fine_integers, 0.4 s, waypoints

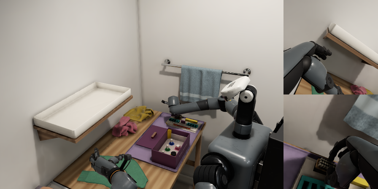R 665 -475 39, 11 -12 -99, 0 -99 12, 5, tips 17 30 107, 25 59 109, 6 44 65, -13 41 58. L 458 359 311, 57 -77 -28, -81 -57 -10, 96, tips 17 13 122, 29 -106 123, 6 -107 125, -18 -107 121. Base. Camera -204 837 974, 62 -65 -43, -74 -67 -4
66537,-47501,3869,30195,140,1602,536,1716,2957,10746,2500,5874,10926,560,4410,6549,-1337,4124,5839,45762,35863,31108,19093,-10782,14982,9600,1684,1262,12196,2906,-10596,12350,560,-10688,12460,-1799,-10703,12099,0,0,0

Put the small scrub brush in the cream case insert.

66566,-47525,3397,30144,108,1722,0,1795,3287,10605,2505,5505,10755,560,4412,6539,-1323,4127,5874,45735,35862,31128,19087,-10782,14988,9600,1683,1261,12196,2905,-10594,12350,560,-10686,12460,-1799,-10705,12098,14,-1,-3
